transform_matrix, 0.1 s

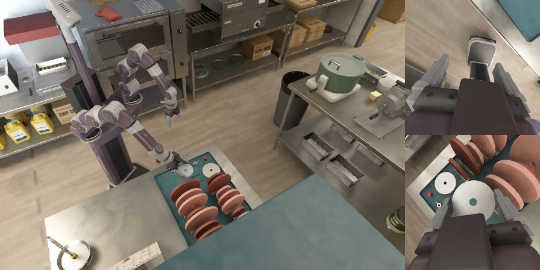R 656 -74 247, 57 29 -77, 43 -90 -3, 86. L 397 188 288, 0 0 -100, 0 -100 0, 94. Base. Camera 1130 -683 1398, -34 57 -75, 86 51 0
right matrix: 0.702 0.427 0.570 0.656 0.312 -0.904 0.293 -0.074 0.640 -0.027 -0.768 0.247; gripper: 0.086
left matrix: 1.000 0.000 -0.003 0.397 0.000 -1.000 -0.001 0.188 -0.003 0.001 -1.000 0.288; gripper: 0.094
base: 0.000 0.000 0.000

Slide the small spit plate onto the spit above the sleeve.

right matrix: 0.712 0.387 0.586 0.649 0.274 -0.921 0.275 -0.122 0.647 -0.035 -0.762 0.276; gripper: 0.076
left matrix: 1.000 0.000 -0.002 0.397 0.000 -1.000 0.000 0.188 -0.002 0.000 -1.000 0.288
